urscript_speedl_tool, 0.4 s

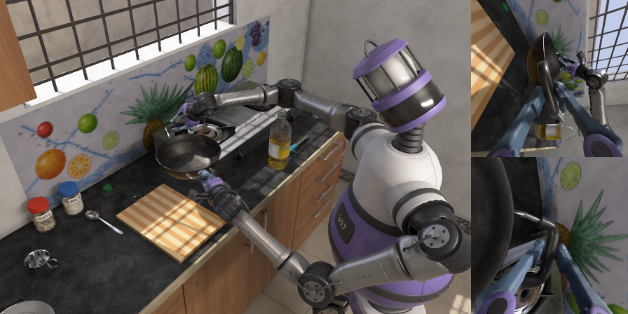R -244 820 1347, -66 66 36, -29 -67 69, 17. L -107 824 1013, -42 17 89, -7 -98 16, 16. Camera 1049, 0 59 81, 100 0 0

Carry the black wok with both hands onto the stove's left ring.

speedl(in_tool([-0.155, 0.150, -0.002, 0.00, -0.02, 0.03]), a=5) # right
rq_move(232) # right
speedl(in_tool([-0.133, 0.074, 0.142, 0.01, -0.04, 0.01]), a=5) # left
rq_move(255) # left
